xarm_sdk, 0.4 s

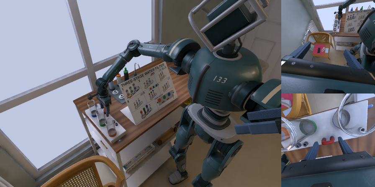R 447 -475 82, 11 3 -99, 19 -98 -1, 64. L 261 248 564, 42 -68 -60, -90 -22 -38, 110. Base. Camera 602 356 882, -36 -68 -64, -87 50 -4
right.set_servo_cartesian([447.1, -474.6, 82.0, -179.5, -6.5, 11.2])
right.set_gripper_position(495)
left.set_servo_cartesian([260.8, 248.4, 564.0, -147.5, -44.8, -100.6])
left.set_gripper_position(850)
base.move(0.0, 0.0, 0.0)

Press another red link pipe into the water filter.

right.set_servo_cartesian([439.0, -490.5, 138.0, -178.9, -6.8, 7.6])
left.set_servo_cartesian([260.8, 248.6, 564.1, -147.5, -44.8, -100.6])
base.move(0.1, 0.0, 0.0)
